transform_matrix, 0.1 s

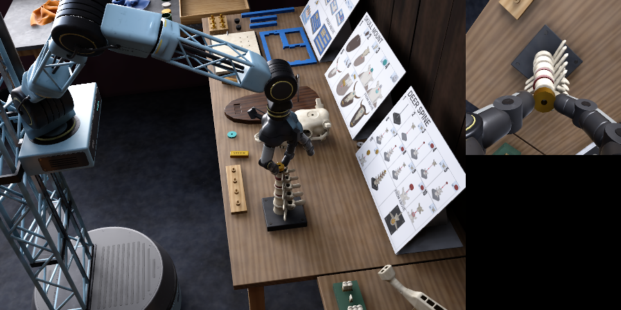R 718 -282 1067, 0 0 -100, 78 62 0, 19, tips 0 -21 175, 30 98 176, 0 21 178, -30 98 176. Base. Camera 535 -1292 2041, 4 74 -67, 99 -12 -8
matrix: -0.621 0.784 -0.002 0.718 0.784 0.621 0.004 -0.282 0.004 0.001 -1.000 1.067; gripper: 0.019; thumb: 0.000 -0.021 0.175; index: 0.030 0.098 0.176; middle: 0.000 0.021 0.178; ring: -0.030 0.098 0.176
base: 0.000 0.000 0.000

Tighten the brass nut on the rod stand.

matrix: -0.248 0.969 -0.004 0.718 0.969 0.248 0.001 -0.283 0.002 -0.004 -1.000 1.069; gripper: 0.004; thumb: 0.000 -0.012 0.172; middle: 0.000 0.003 0.171
